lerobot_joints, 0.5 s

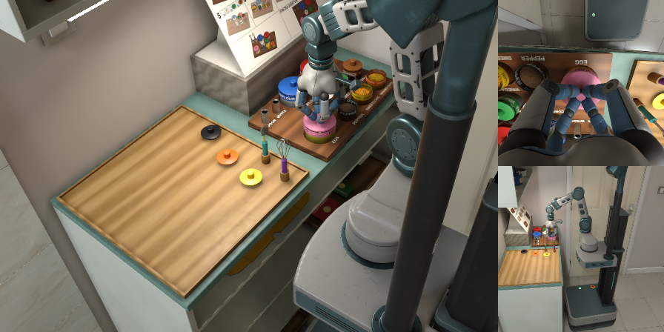R joints 89 -71 9 120 0 50 -62, 367 -266 904, 0 0 -100, 72 70 0, 12, tips 0 -16 156, 16 0 155, 0 14 155, -14 0 156. Torso joints 555. Base. Camera -188 668 1838, 46 -53 -72, -80 -60 -7
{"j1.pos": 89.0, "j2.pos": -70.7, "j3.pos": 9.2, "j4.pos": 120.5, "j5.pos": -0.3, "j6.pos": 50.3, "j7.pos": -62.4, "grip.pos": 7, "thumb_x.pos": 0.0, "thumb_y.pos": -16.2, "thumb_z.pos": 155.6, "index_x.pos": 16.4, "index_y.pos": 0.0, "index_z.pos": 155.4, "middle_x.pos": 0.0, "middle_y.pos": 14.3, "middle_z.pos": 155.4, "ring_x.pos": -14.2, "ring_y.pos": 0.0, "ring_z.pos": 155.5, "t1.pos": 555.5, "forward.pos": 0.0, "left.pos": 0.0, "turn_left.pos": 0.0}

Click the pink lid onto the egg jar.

{"j1.pos": 87.3, "j2.pos": -69.8, "j3.pos": 6.8, "j4.pos": 117.9, "j5.pos": -0.4, "j6.pos": 55.5, "j7.pos": -61.4, "grip.pos": 22, "thumb_x.pos": 0.0, "thumb_y.pos": -26.7, "thumb_z.pos": 156.6, "index_x.pos": 26.7, "index_y.pos": 0.0, "index_z.pos": 156.5, "middle_x.pos": 0.0, "middle_y.pos": 27.3, "middle_z.pos": 156.9, "ring_x.pos": -27.9, "ring_y.pos": 0.0, "ring_z.pos": 157.2, "t1.pos": 555.4, "forward.pos": 0.0, "left.pos": 0.0, "turn_left.pos": 0.0}
